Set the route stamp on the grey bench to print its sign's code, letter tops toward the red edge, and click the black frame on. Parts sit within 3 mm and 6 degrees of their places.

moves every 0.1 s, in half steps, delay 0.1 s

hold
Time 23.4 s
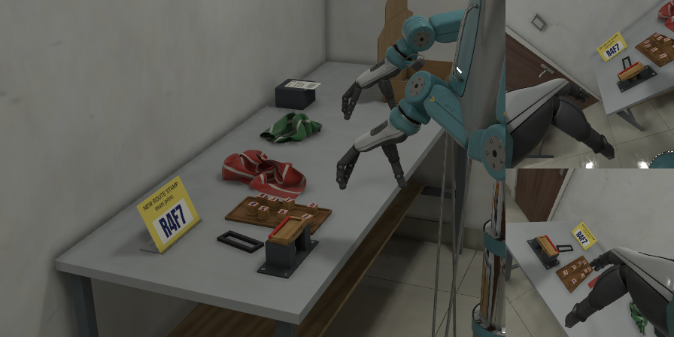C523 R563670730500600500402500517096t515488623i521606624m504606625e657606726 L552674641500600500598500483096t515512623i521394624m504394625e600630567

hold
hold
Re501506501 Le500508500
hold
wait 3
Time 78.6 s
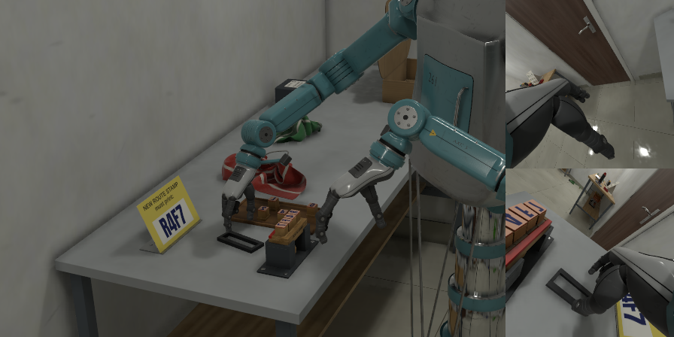C523 R480732715500600500434500425041t515508624i515585625m506543574e549656772 L535674591500600500595500531096t515512623i521394624m504394625e618647560

R499546498
R500544500
R501534502
R501524502
R500512500
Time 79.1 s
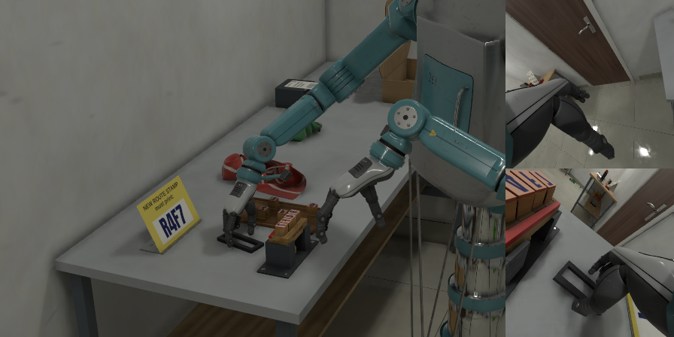C523 R480742715500600500434500424041t515508624i515585625m506543574e549659766 L535674591500600500595500531096t515512623i521394624m504394625e618647560

hold
hold
Rt500504500i500497500
Rt500506500i500494500
hold
Rt500505500i500495500
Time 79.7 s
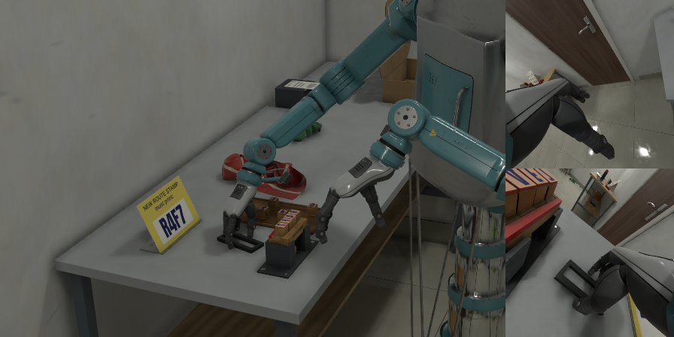C523 R480743715500600500434500425034t515513624i515581625m506543574e549660765 L535674591500600500595500531096t515512623i521394624m504394625e618647560

Rt500504500i500495500
Ri500495500
R500502500t500503500i500495500
Rt500501500i500498500
Rt501508499i501493499m500500498
Rt501514498i501487498m500500497
Rt501515498i501485498m500500497
Rt501516498i502484497m500500497
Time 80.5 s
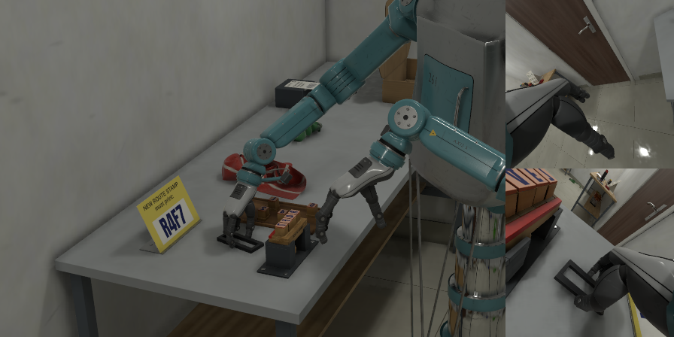C523 R480743715500600500434500425028t515517624i515576625m506543572e549660765 L535674591500600500595500531096t515512623i521394624m504394625e618647560

Ri502483497m500500497
Rm500500497
Rm500500497
R500498500
R500476500m500500497
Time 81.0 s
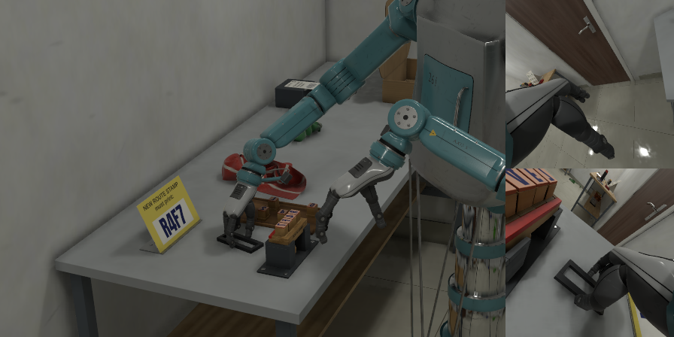C523 R480743715500600500434500425027t515517624i515576625m506543568e549660765 L535674591500600500595500531096t515512623i521394624m504394625e618647560

R500448500
R503418497500506500500
R510402492500514500500m500501498
R522396484500526500500
R531402479500538500500
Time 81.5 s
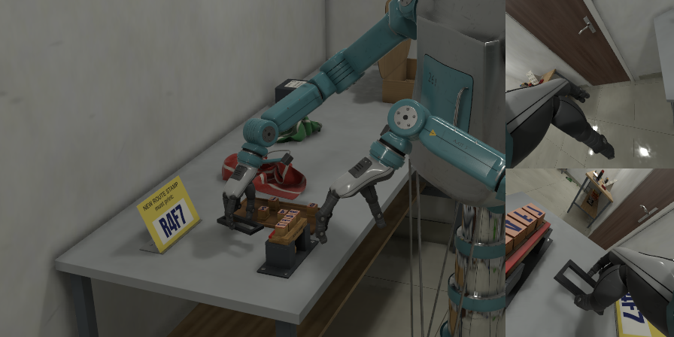C523 R481727715500600500431500428028t515517624i515576625m506543565e550654775 L535674591500600500595500531096t515512623i521394624m504394625e618647560

R539428472499550498500m500501499
R544458468500558500500
R545482466500562500500
R546492467498564501500
R548498467498562501500
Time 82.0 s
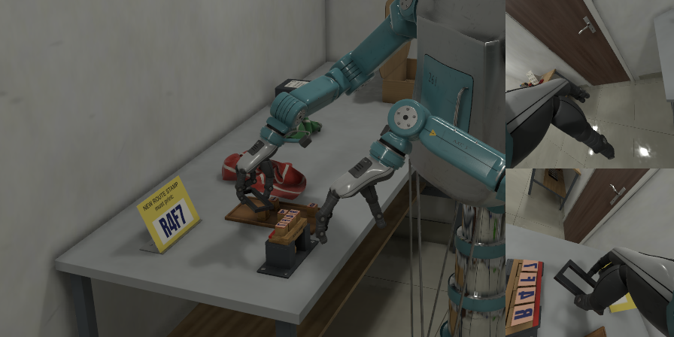C523 R493711707500600500404501471028t515517624i515576625m506545563e559662773 L535675591500600500595500531096t515512623i521394624m504394625e618647560

R548500467500562500500e522548435
R548500467502560499500
R546498467502558499500
R541496471500552500500
R534496476500544500500
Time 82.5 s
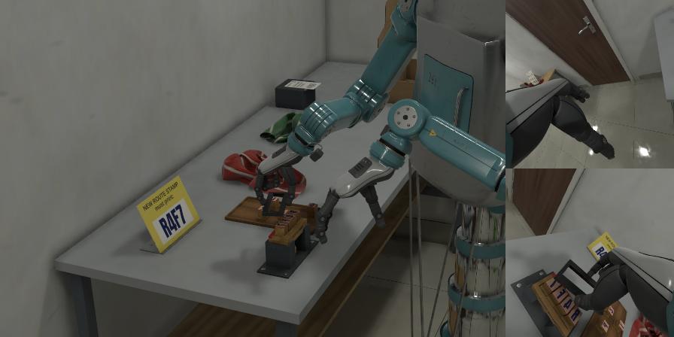C523 R505710698500600499403500525028t515517624i515576625m506545563e565673755 L535674591500600500595500531096t515512623i521394624m504394625e618647560

R524508483502528499500
R514520491502514499500
R505522496502506499500
R500518500
R500512500
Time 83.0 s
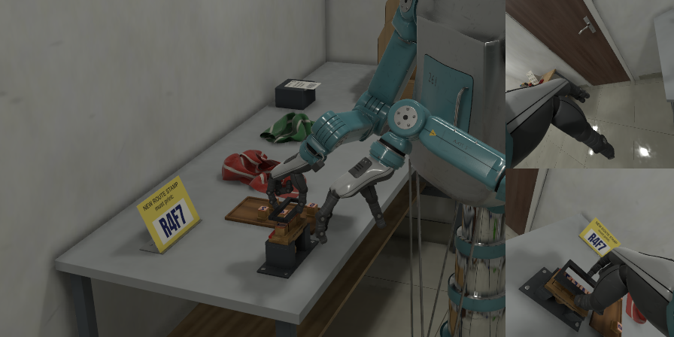C523 R510713695500600500410500543028t515517624i515576625m506545563e567676748 L535674591500600500595500531096t515512623i521394624m504394625e618647560

R500506500
R500504500
hold
hold
hold
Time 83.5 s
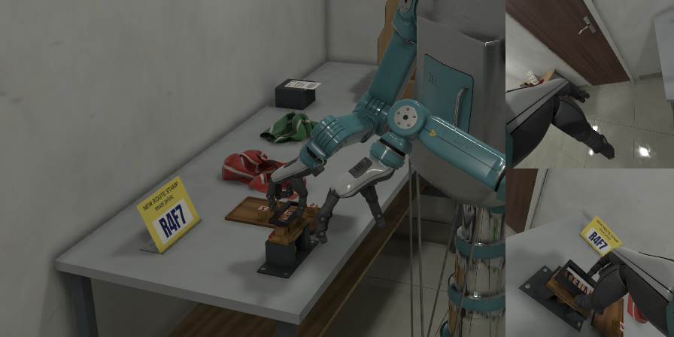C523 R510715695500600500410500543028t515517624i515576625m506545563e568676748 L535674591500600500595500531096t515512623i521394624m504394625e618647560

R501500497502500506500
R505504496505500515500
R509506495510500522500
R509508495513500525500
R507510496512500521500
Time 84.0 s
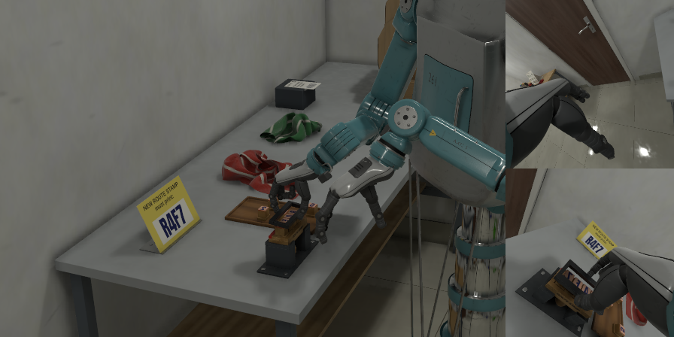C523 R510716695486599507411484543028t515517624i515576625m506545563e570677748 L536674591500600500595500531096t515512623i521394624m504394625e618647560

R505510496508500516500
R502508499503500509500
R496504501
R495504504
R496506501e492498503
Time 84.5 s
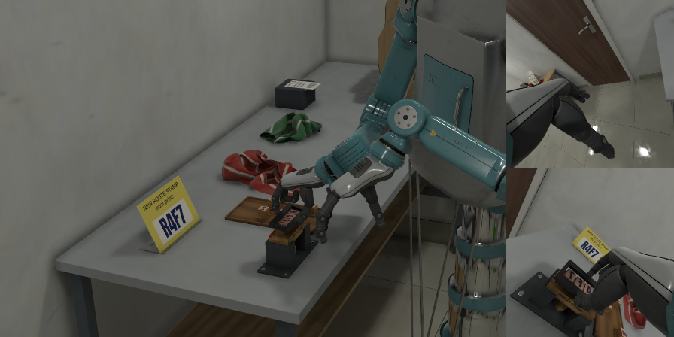C523 R510717695478597510413476542028t515517624i515576625m506545563e571677747 L535674591500600500595500531096t515512623i521394624m504394625e618647560

R496508501497500491500
R493508504490500476500
R493508504485500469500
R494510502487500473500
R496510501490500482500
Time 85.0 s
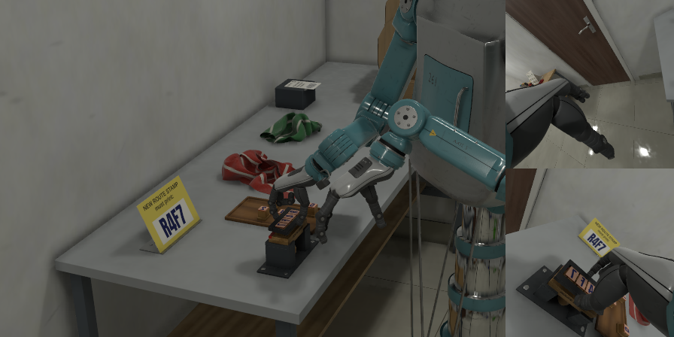C523 R509720695497600502410496543029t515517624i515576625m506545563e569676748 L535674591500600500595500531096t515512623i521394624m504394625e618647560

R498510501495500491500
R500510500
R500510500
R500508500
hold
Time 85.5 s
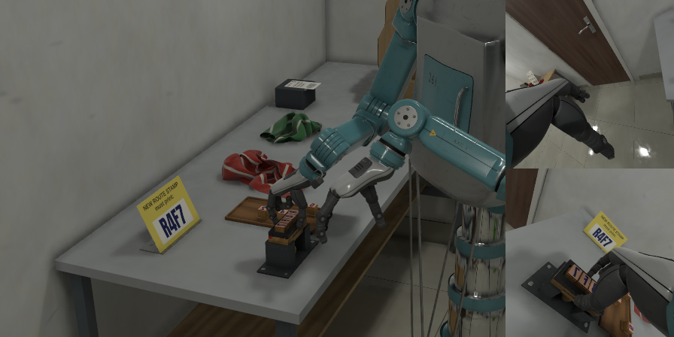C523 R509722695500600500410500543028t515517624i515575625m506545563e569676748 L536674591500600500595500531096t515512623i521394624m504394625e618647560

hold
R500500500
hold
hold
hold
R500500500
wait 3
Rt501512498i501489498
Rt500503500i500497500
Rt500499500i500501500
Rt500499500i500501500
Rt500498500i500502500
Rt500498500i500502500
Rt500497500i500503500
Ri500502500m500500501
Rt500499500m500499505
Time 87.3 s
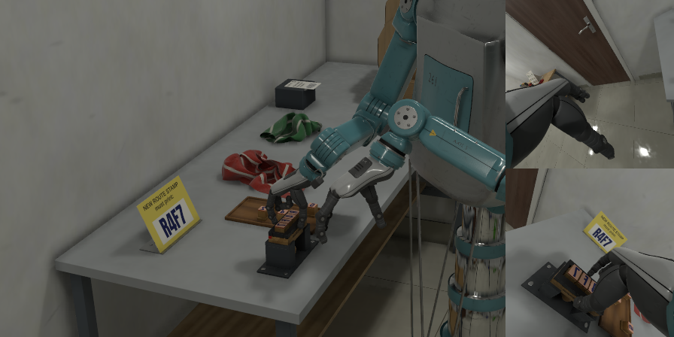C523 R509722695500600500410500543035t515513624i515580625m506545563e569676748 L535674591500600500595500531096t515512623i521394624m504394625e618647560

Rm500500506
Rm500500506
R500494500m500500506
R502490499m500499505
R502484499
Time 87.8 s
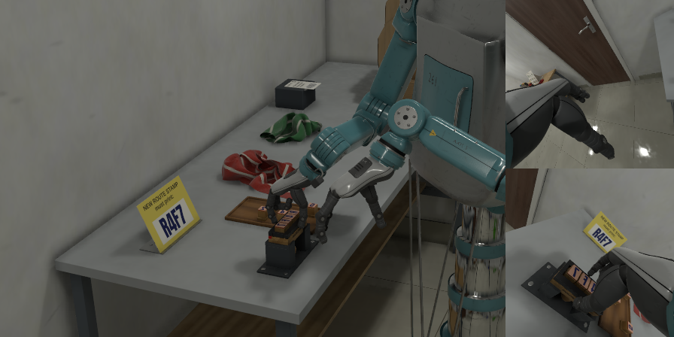C523 R509721695500600500410500543035t515512624i515580625m506544572e569676748 L535674591500600500595500531096t515512623i521394624m504394625e618647560

R503484501
R501490502m500500501
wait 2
Rt500504500i500497500
Rt500509500i500491500
Rt500501500i500498500
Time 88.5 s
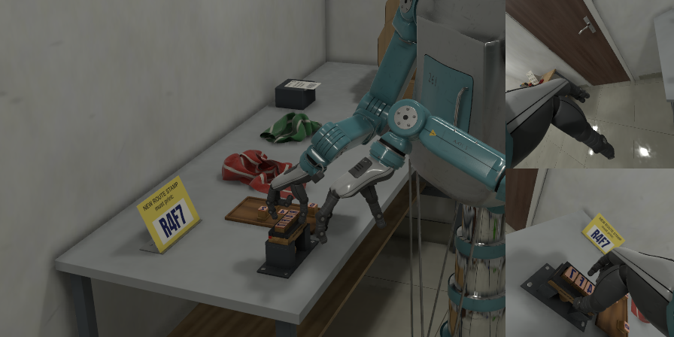C523 R510719695500600500410500543032t515514624i515579625m506544574e569676748 L535674591500600500595500531096t515512623i521394624m504394625e618647560

Rt501515498i501485498m500500498
Rt500501500i500497500m499500500
Rt500504500i500496500
Rt500500501m500500501
Rt501519495i502481494m500500499
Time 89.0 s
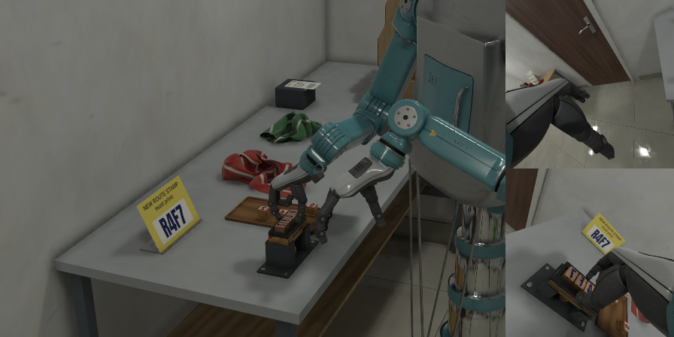C523 R510719695500600500410500543020t515522624i515570625m506544574e569676748 L535674591500600500595500531096t515512623i521394624m504394625e618647560

Rt500501500i500499500m500500501
Rt500508499i500494499m500500499
Rt499495501i499507502m500500501
hold
Ri499506501
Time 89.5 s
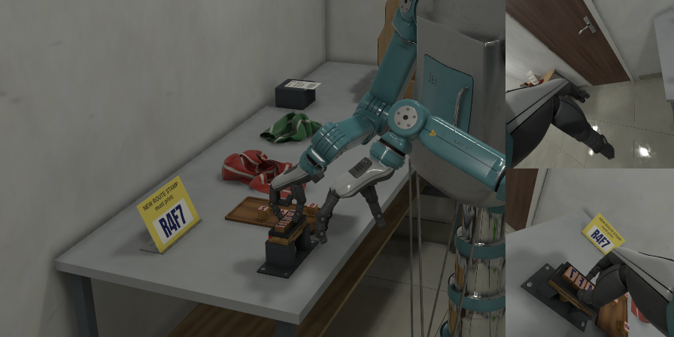C523 R510719695500600500410500543014t515526624i515568625m506543574e569676748 L535674591500600500595500531096t515512623i521394624m504394625e618647560

Ri500502500
Ri500499500
Ri500499500
R500506500
R500512500
R500514500
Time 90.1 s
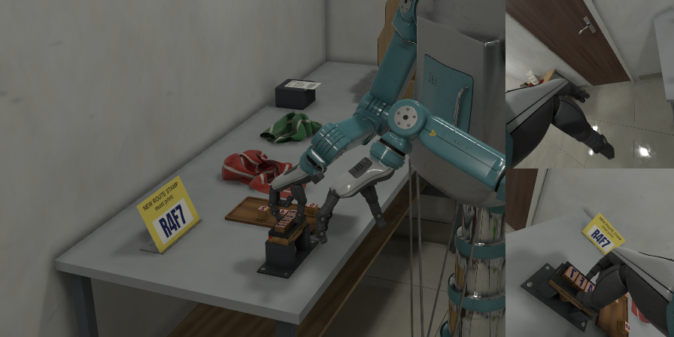C523 R510719695500600500410500543017t515524624i515569625m506543574e569676748 L536674591500600500595500531096t515512623i521394624m504394625e618647560

R502518499t500501500
R502524499
R502528499
R503532501t501501501
R503532501t502504500i501497500
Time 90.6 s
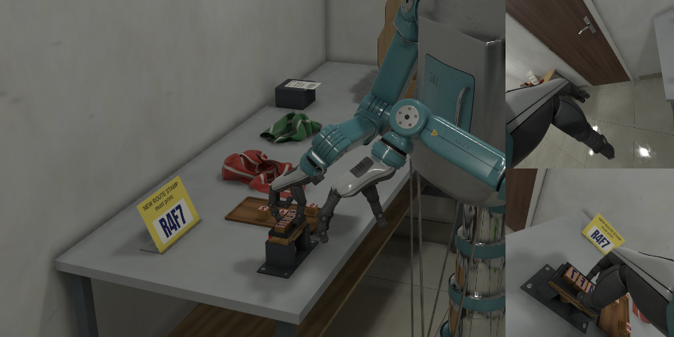C523 R509720695499600499410499544017t513524624i515568625m506543574e569676748 L536674591500600500595500531096t515512623i521394624m504394625e618647560

R504532501t503509499i502492499m500500497
Rt503513497i502488497
R504532501i502489498m500500497
Rt503511498i502491498m500500497
Rt503506499i500498500m500500497
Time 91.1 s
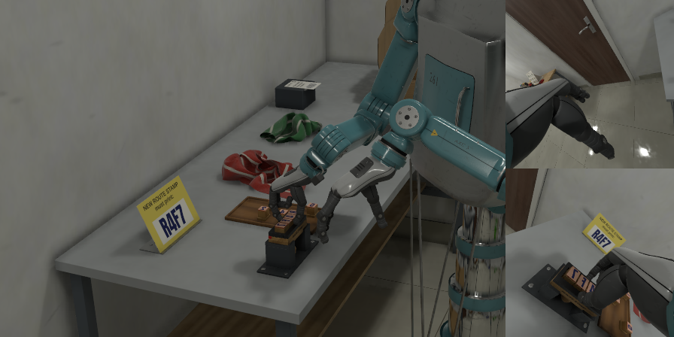C523 R509720695499600499410500544014t512525624i515564624m506543571e569677748 L536674591500600500595500531096t515512623i521394624m504394625e618647560

R503526503
R503506503t503499500i500506501m500499500
R503478503t503487501i500518502m500500502
R505440502t502479501i500524501m500501504
R507414502i499519500m500501504
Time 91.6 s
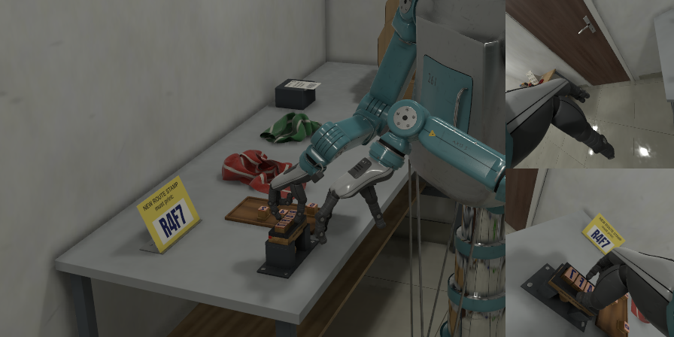C523 R510714695500600500410501543031t515515625i515579626m506543571e568676748 L535675591500600500595500531096t515512623i521394624m504394625e618647560

R514414504m500500504e481492500
R519424506i500504500e481492500
R519440506e494498494
R515456506e521510474
R510476503e525512475
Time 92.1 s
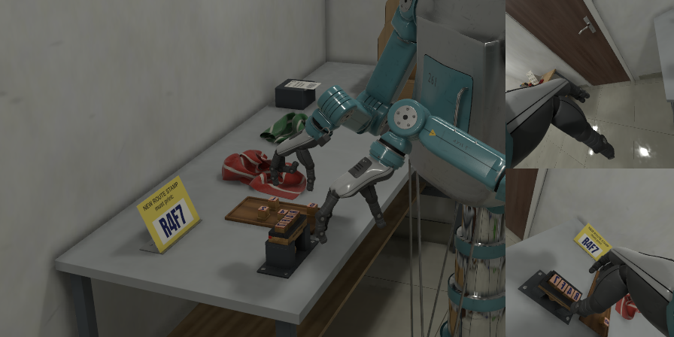C523 R514696697500600499410500543047t515504625i515590626m506543574e567676746 L535674591500600500595500531096t515512623i521394624m504394625e618647560

R504494501
hold
hold
hold
hold
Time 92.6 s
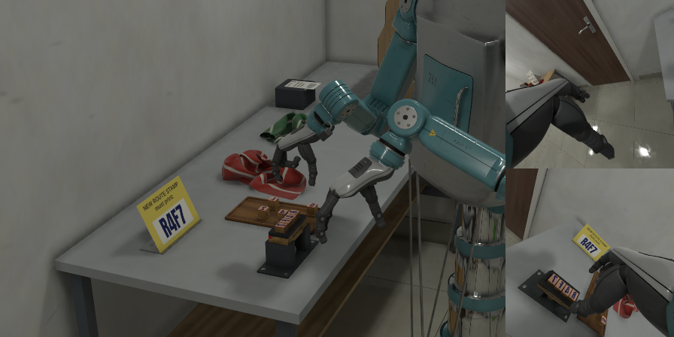C523 R514695697500600500410500543047t515504625i515590626m506543574e569677745 L535674591500600500595500531096t515512623i521394624m504394625e618647560

hold
hold
hold
hold
hold
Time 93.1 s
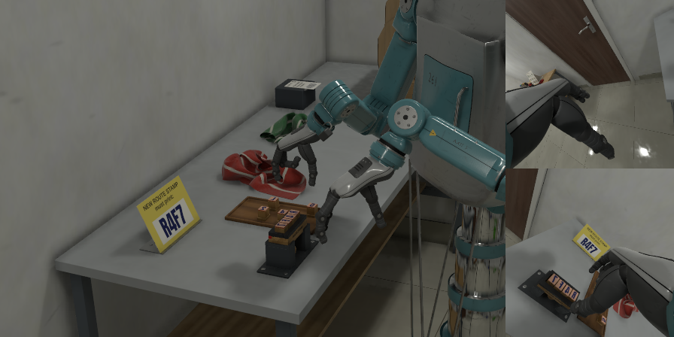C523 R514695697500600500410500543047t515504625i515590626m506543574e569677745 L535674591500600500595500531096t515512623i521394624m504394625e618647560

hold
hold
hold
hold
hold
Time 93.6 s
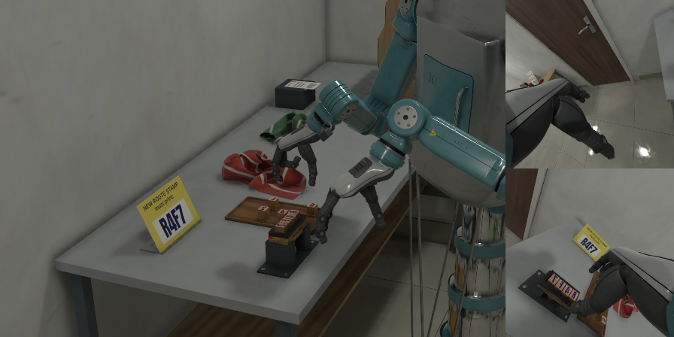C523 R514695697500600500410500543047t515504625i515590626m506543574e569677745 L535674591500600500595500531096t515512623i521394624m504394625e618647560

done
